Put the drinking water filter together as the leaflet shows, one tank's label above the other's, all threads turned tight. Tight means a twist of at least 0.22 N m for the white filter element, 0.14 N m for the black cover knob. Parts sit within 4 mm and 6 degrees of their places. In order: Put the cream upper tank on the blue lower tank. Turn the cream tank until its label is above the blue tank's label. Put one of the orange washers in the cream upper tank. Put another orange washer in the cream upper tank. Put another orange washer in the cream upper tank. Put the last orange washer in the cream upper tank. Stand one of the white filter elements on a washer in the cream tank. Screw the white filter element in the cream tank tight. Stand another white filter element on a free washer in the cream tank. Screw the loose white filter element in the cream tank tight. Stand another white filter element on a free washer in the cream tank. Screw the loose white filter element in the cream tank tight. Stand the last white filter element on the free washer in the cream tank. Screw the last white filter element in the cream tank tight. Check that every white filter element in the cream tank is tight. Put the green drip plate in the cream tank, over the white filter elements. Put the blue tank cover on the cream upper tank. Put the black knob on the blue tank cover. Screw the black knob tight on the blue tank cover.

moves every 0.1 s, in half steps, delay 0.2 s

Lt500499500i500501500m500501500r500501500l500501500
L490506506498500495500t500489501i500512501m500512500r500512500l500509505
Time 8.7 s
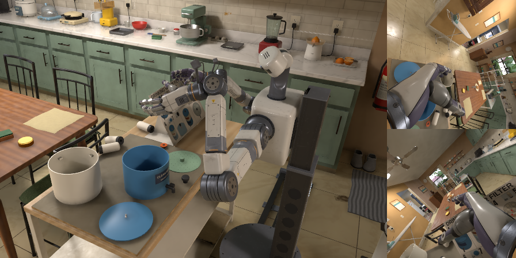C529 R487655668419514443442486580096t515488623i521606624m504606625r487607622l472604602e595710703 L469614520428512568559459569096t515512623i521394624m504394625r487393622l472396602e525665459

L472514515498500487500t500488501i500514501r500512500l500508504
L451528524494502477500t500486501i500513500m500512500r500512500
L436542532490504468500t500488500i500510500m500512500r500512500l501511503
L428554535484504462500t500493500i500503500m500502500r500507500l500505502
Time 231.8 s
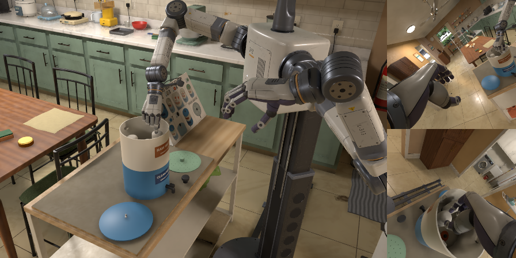C529 R468666553500600500497500400012t515528625i515566626m506543574r490540566l478539560e486573642 L530583416463591517582541460050t515486625i521421625m504421625r487420621l473418610e614612412

R500502500500456500500e499560506
R500500500500428500500e491570491 Le498500499
R500500500501404498500
R498500499498390499500
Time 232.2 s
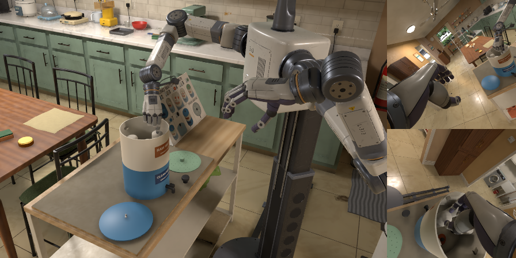C529 R468666553500600501530501405012t515528625i515566626m506543574r490540566l478539560e485584643 L531583416463591517582541460050t515486625i521421625m504421625r487420621l473418610e614612412

R499500497498382499500e457522414
R501500498500380500500
R501500498502380501500e460500396
R500500500502380501500
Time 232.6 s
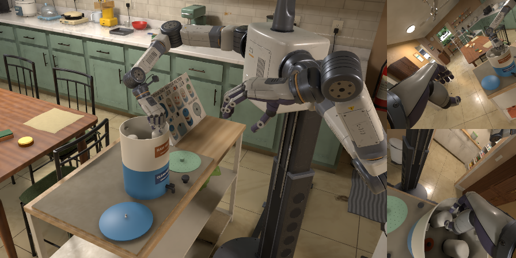C529 R468666553500600499584499445012t515528625i515566626m506543574r490540566l478539560e480590633 L530583416463591517582541460050t515486625i521421625m504421625r487420621l473418610e614612412

R500498500502380501500e476488407
R500500500502382501500e482476409
R497500501503380504500
R497500501503382504500e492476433
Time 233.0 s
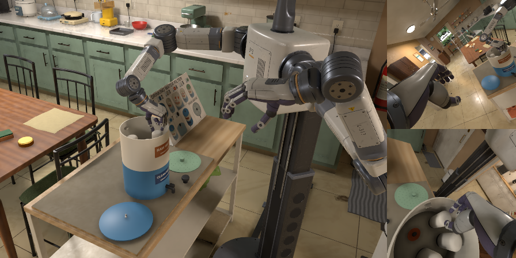C529 R468666553501600499597499526012t515528625i515566626m506543574r490540566l478539560e473590614 L530583416463591517582541460050t515486625i521421625m504421625r487420621l473418610e614612412

R499504502502392501500
R499518502502434501500
R499528502502492501500
R497522501499552502500e501520512
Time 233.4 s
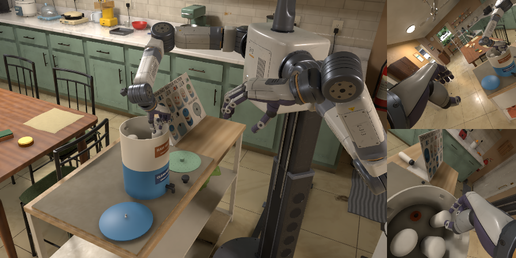C529 R468667553501600500551500586012t515528625i515566626m506543574r490540566l478539560e472586601 L530583416463591517582541460050t515486625i521421625m504421625r487420621l473418610e614612412

R497514501499596502500e502520530
R497514501500618500500e505530555
R497514501500622500500e511534574
R499512502498622499500t502501500e515526584
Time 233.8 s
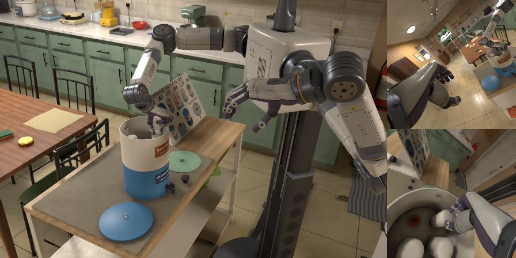C529 R468669553499600500581500559013t514527625i515566626m506544574r490540566l478539560e472588603 L531582416463591517582541461050t515486625i521421625m504421625r487420621l473418610e614612412

R498512504498622499500e522512592
R498512504500622500500e527508595
R498512504501622498500e537504603
R498512504498622499500t503502499e542496601
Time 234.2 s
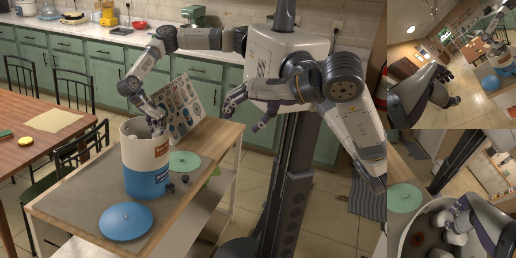C529 R468669552500600500598500479013t514527625i515566626m506544574r490540566l478539560e475592619 L531583416463591517582541460050t515486625i521421625m504421625r487420621l473418610e614612412

R498512504498618499500e543486590
R500512504498610499500i499498499
R501512503501602498500t503500500
R501510503501584498500t502505500i501493499m500500499r500500499l501500499
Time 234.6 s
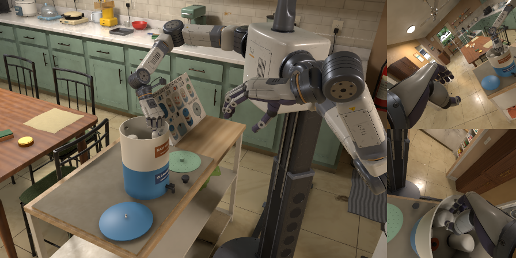C529 R468669553500600500552500414013t514527624i515567626m506544574r490540566l478539560e482590637 L531583416463591517582541461050t515486625i521421625m504421625r487420621l473418610e614612412

R501510503498564499500t501506499i501492498m500500497r500500498l501501498e511468517 Le498500499
R501510503498552499500t501507499i501492499r500500497 Le504496500
R501510503501548498500m500500497l500500498
R503510504501548498500t502507499i501493499r500500498l500500498e499478497
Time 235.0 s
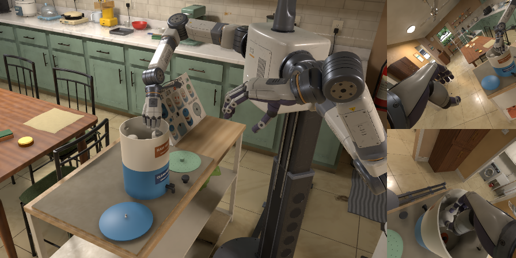C529 R468669552499600500501500400013t514527624i515566625m506544573r490540565l479539559e487585646 L531583416463591517582541460050t515486625i521421625m504421625r487420621l473418610e614612412

R503512504499550497500
R504512502499556497500m500500499r500501498
R503512504501562498500t504507499m500500498l500500499
R501510503500564500500r500501498l500501498
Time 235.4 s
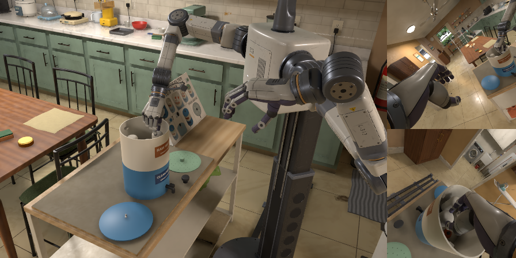C529 R468669552500600500468500405013t512527624i515565625m506544570r490540563l479540557e487580646 L531583416463591518582541460050t515486625i521421625m504421625r487420621l473418610e615612412

R501512503501578498500m500500497r499501498
R502512501499598497500t504505499i500494499m500500497r499501498l500501498e483552471
R502510501498612499500t503503499i500496499m500500498e470554446
R502510501500618500500i500497499m500500501e457552419
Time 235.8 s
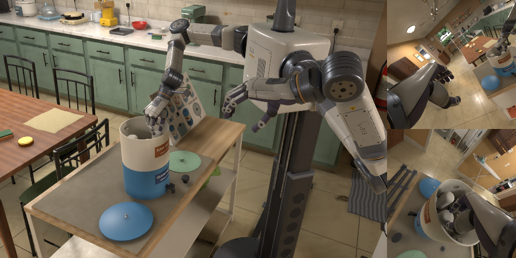C529 R468669553500600500427500432012t513527624i515566626m506544568r490542560l479541555e489591649 L531583416463591517582541460050t515486625i521421625m504421625r487420621l473418610e615612412

R502510501500620500500t503502500r500499501l501499501e455554400
R503510499501622498500t504506499i501494499m500500502e461556394
R501508498501622498500t504507499e471556395
R503508499501622498500e472528393
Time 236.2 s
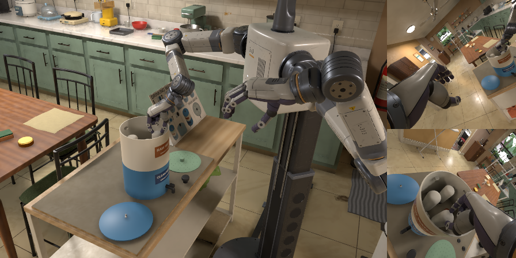C529 R468670553499600499400499506013t513526624i515566625m507544568r490541560l479540554e482601635 L531583416463591517582541460050t515486625i521421625m504421625r487420621l473418610e615612412

R501510498501620498500r500500501e470490401
R501510498501620498500i501493498e471462408
R499508497502596501500t503506499e481464433
R499508497502552501500e492482469
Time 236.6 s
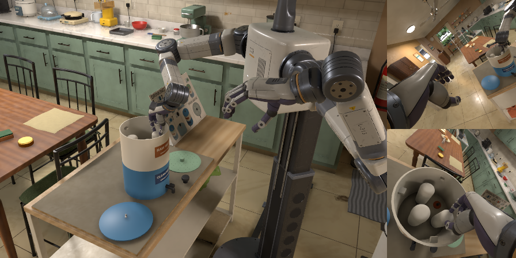C529 R468670553500600500438500579013t514527624i515566625m507544568r490541561l479540555e476606615 L531583416463591517582541460050t515486625i521421625m504421625r487420621l473418610e615612412

Re498494487
hold
hold
R498494499t502504499i501494499e496480503
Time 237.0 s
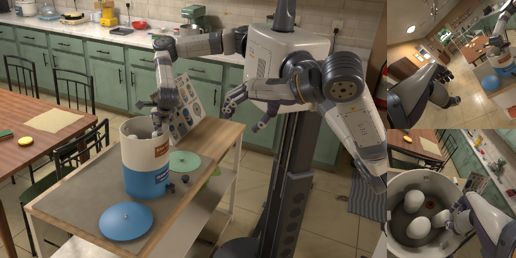C529 R468670553499600501467499594012t514528624i515566625m507544569r490541561l479540555e473600606 L531583416463591517582541460050t515486625i521421625m504421625r487420621l473418610e615612412

R498482499498494499500t500501500i500498500e493454501
R496482498498454499500t499499500i500501500e493432501
R499492502500412500500t500497501i500502501m500500506r500499505l500499505e497432523
R501498503500388500500t500499501i499502501m500500503r500500502l500499502e504444545
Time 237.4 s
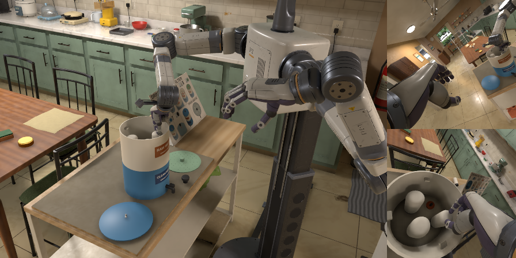C529 R468668553500600500462500593009t515530623i516563625m507544569r490541561l479540555e473596606 L530583416463591517582541460050t515486625i521421625m504421625r487420621l473418610e615612412

R503500504500382500500m500500502r500500502l500500502
R502498501500380500500m500500502r500500502l500500501e517458579
R500500500500380500500r500500502
R500500500498382499500e542490614
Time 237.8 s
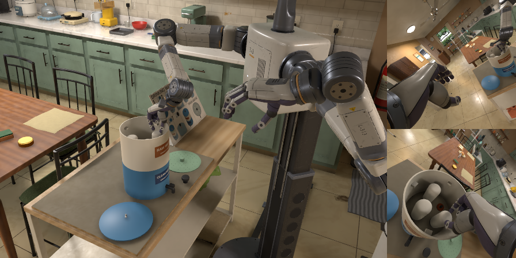C529 R468667553500600500408500539012t515528625i515566626m507544572r490540564l478539558e473585613 L531583416463591518582541460050t515486625i521421625m504421625r487420621l473418610e615612412

R500500500498380499500e555508628
R499498502498382499500
R499498502499386502500
R497500501497414501500e523462530
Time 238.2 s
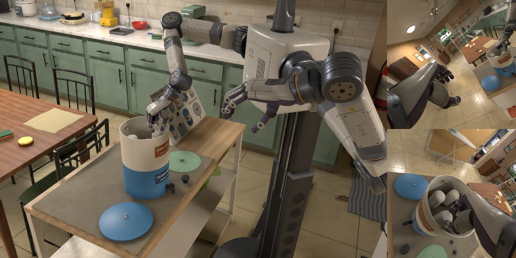C529 R468667553501600501409501458012t515528625i515566626m507544574r490540566l478539559e481581635 L530583416463591518582541461050t515486625i521421625m504421625r487420621l473418610e615612412

R496500498498442499500
R496500498498458499500
R499500497498462499500
R499500502500464500500
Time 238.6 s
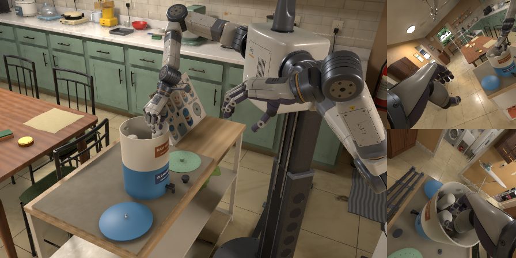C529 R468667553500600500446500416012t515528625i515566626m507544574r490540566l478539559e486575643 L530583416463591517582541460050t515486625i521421625m504421625r487420621l473418610e615612412

R499500502500464500500e492458469
R499500502500466500500e495480484
R498500499500470500500e497498494
R498500499500470500500e498504499
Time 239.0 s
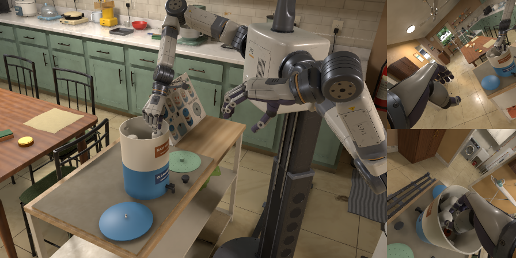C529 R468667553500600500469500405012t515528625i515566626m507544574r490540566l478539559e485566638 L530583416463591517582541460050t515486625i521421625m504421625r487420621l473418610e615612412

R498502499500472500500
R500500500500472500500
R502500501500472500500
R502500501500470500500
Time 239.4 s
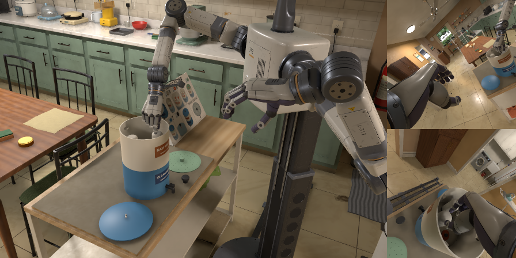C529 R468667553500600500491500400012t515528625i515566626m507544574r490540566l478539559e485570640 L530583416463591517582541460050t515486625i521421625m504421625r487420621l473418610e615612412

R502500501500472500500e506548519
R500500500500462500500e502558510
R500500500500434500500e496576500 Le502500501
R498500499500408500500
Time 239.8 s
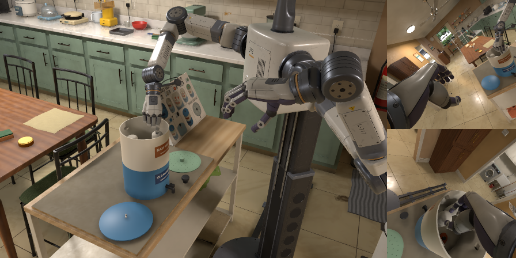C529 R468667553500600500509500400012t515528625i515566626m507544574r490540566l478539559e486577643 L530583416463591517582541460050t515486625i521421625m504421625r487420621l473418610e615612412

R500502500500392500500
R499502497498392499500
R499516497501428498500
R501528498501476498500
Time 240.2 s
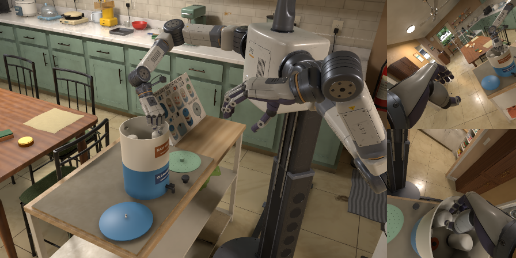C529 R468667553500600500567500426012t515528625i515566626m507544574r490540566l478539559e483589638 L530583417463591517582541460050t515486625i521421625m504421625r487420621l473418610e615612412

R501524503502540501500e512502524
R502514505502588501500e529486560
R502512505500606500500t501501500i501499499e537480571
R500512504500600500500i501498499e533478558
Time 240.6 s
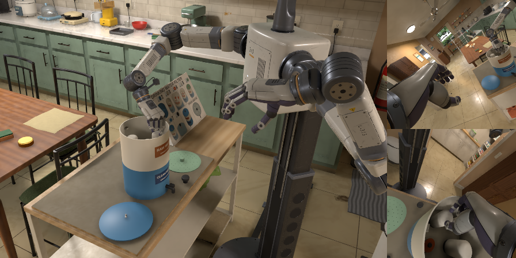C529 R468670552500600500569500428013t513527624i515567626m507544574r490540566l478539559e480592633 L531583416463591518582541461050t515486625i521421625m504421625r487420621l473418610e615612412

R501512503500588500500t504500500e524472540
R502510501498568499500t504500500e513472523
R504510502498554499500t503507499i501492498m500500499r500500499e508470511
R504510502498548499500m500500497r500500498l501500498e499464497
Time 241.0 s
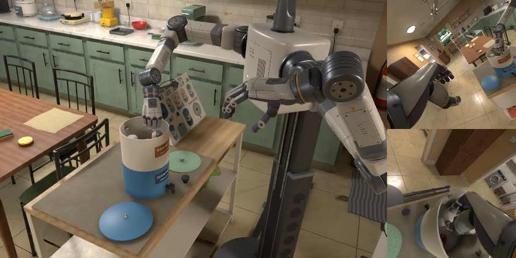C529 R467670553499600501511501401013t513527624i515568625m507544574r490540566l478539559e486587645 L531583416463591517582541460050t515486625i521421625m504421625r487420621l473418610e615612412

R504510502499548497500r500500497l501501498
R504510500499550497500m500500497
R504510500499556497500
R504510502498562499500l500500499
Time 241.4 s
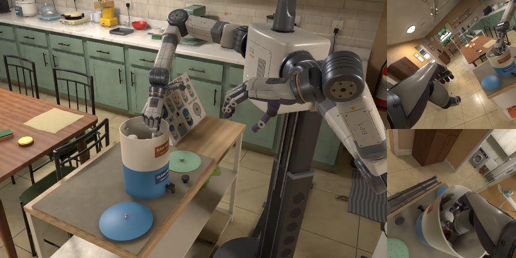C529 R468670553500600500473500404012t512528624i516567625m507544571r490540563l479540557e487581646 L531583416463591517582541460050t515486625i521421625m504421625r487420621l473418610e615612412

R504510502500566500500
R502510501500578500500
R503510499498598499500e485554472
R503510499497612501500e469552443
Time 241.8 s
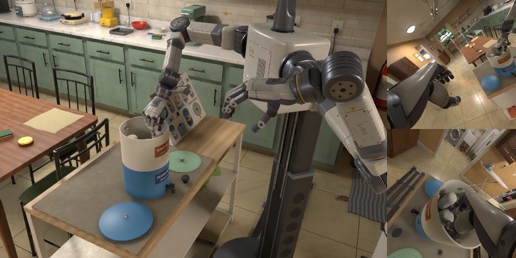C529 R468670553500600501439501421012t512529624i516568625m507544570r490540563l479540556e490589649 L531583416463591517582541460050t515486625i521421625m504421625r487420621l473418610e615612412

R501510498499616502500r500501499e458554420
R501510498500620500500e456556403
R501510498500622500500e462558392
R499510497500622500500e471556395
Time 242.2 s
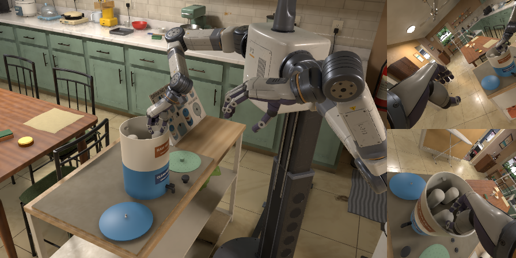C529 R468670553500600500401500485012t512528624i516567625m507544570r490541562l479540556e485599640 L531583416463591517582541460050t515486625i521421625m504421625r487420621l473418610e615612412

R499510497500622500500e473530396
R499510497502620501500e470492401
R499508497502620501500e471466408
R499508497502596501500e480464435
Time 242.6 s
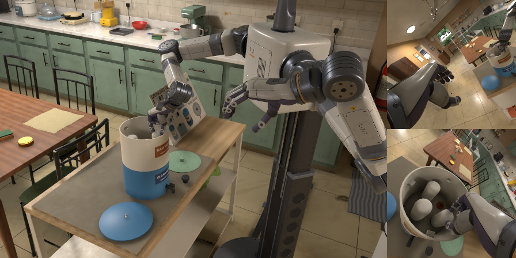C529 R468670553501600499423501564012t512528624i516567625m507544570r490541562l479540556e478608620 L531583416463591517582541460050t515486625i521421625m504421625r487420621l473418610e615612412

R498508499502550501500t508506499i500493499e490476468
Re497494492
R498508499499504502500t511506499
hold
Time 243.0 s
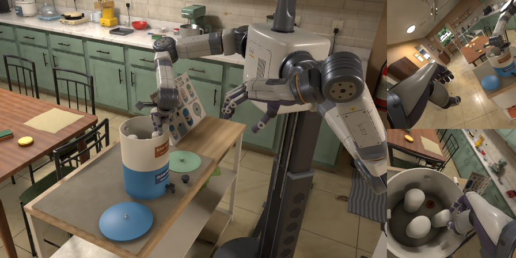C529 R468670553500600501466499594011t508530623i516567625m507544570r490541562l479540556e474602607 L531583416463591517582541460050t515486625i521421625m504421625r487420621l473418610e615612412

Rm500500499
Rt507504500i500495499
Rt502501500i500498500m499500500
Rt500499500i500501500m500500501
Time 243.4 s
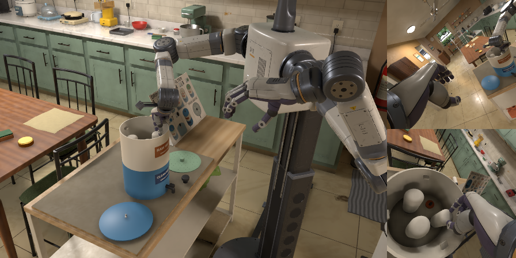C529 R469670553500600501467499594011t510530623i516567625m507544569r490541562l479540556e474602606 L531583416463591517582541460050t515486625i521421625m504421625r487420621l473418610e615612412

Rt500498500i500502500
hold
hold
R498502499
R497484501t502499500e496476500
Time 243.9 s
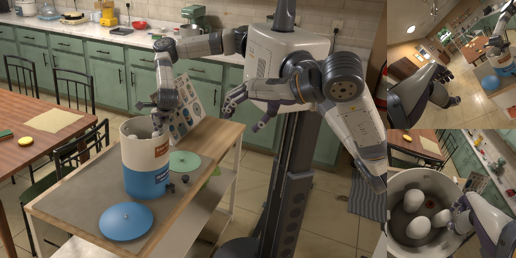C529 R468670553500600501467499594013t508528623i516569625m507544570r490541562l479540556e474602606 L531583416463591517582541460050t515486625i521421625m504421625r487420621l473418610e615612412

R496462500t503499500e491448500
R496444498t502498501i500499500r500500501l500500501e490430497
R499440502t503492501i500506500m500500502r500500502l500500502e493422496
R489454517t503484501i499514500e496430512
